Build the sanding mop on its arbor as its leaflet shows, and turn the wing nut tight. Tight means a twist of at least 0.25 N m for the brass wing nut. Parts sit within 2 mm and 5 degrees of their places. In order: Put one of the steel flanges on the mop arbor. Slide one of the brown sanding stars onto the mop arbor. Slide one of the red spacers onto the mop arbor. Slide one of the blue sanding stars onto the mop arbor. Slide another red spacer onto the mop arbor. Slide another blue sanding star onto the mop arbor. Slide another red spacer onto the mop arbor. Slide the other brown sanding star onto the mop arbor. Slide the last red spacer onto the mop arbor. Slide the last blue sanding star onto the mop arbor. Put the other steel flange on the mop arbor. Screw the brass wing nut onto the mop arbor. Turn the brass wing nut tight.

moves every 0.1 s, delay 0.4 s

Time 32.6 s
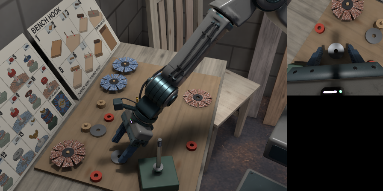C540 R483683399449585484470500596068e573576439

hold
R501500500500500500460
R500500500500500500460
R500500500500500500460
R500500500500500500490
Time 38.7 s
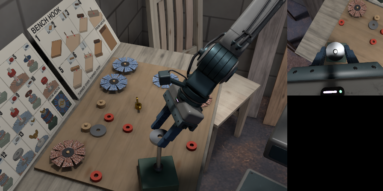C540 R510648382449585487475500597049e601552436

R501515500
R501518500
R500521500
R500524501
R501525501
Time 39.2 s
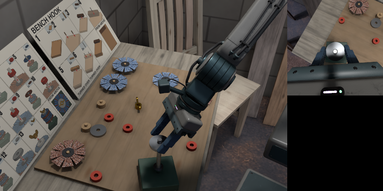C540 R510654382448585486475500597049e599554434

R501525500
R501523500
R501520500
R501514500
R501509501e498504490
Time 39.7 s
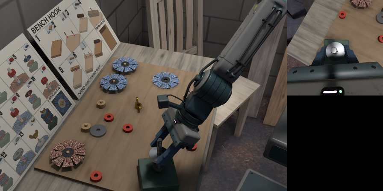C540 R510666382449585487475500597049e594557428

R500505501e499502495
Re499501499
R501499500
hold
hold
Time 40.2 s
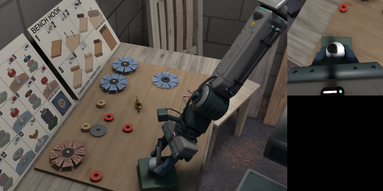C540 R510676382448585487475500597049e592560421

hold
R500500500500500499519
hold
hold
R501499500
hold
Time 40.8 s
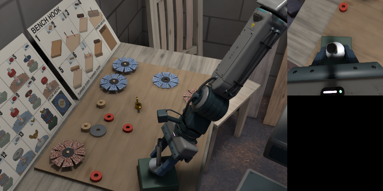C540 R510676382448585487475500597049e592561420

hold
hold
R501494501
R503487501
R505476502
R508467502
